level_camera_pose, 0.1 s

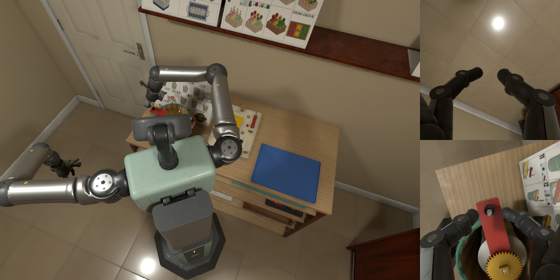R -313 1063 915, -28 94 21, 51 -3 86, 29, tips 0 -24 145, 23 103 129, 0 23 146, -23 103 129. L -758 1275 531, -1 100 0, 19 1 -98, 19, tips 0 19 145, 23 -102 129, 0 -17 147, -23 -103 129. Base. Camera 1327, 2 85 53, 100 -3 0
R422766479472594521551497586029t500500500i500500500m500500500r500500500 L311819383499600500519501402019t500500500i500500500m500500500r500500500 B500500500

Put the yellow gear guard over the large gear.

R422766479472594520551497586029r500499500 Li500500501r500499499
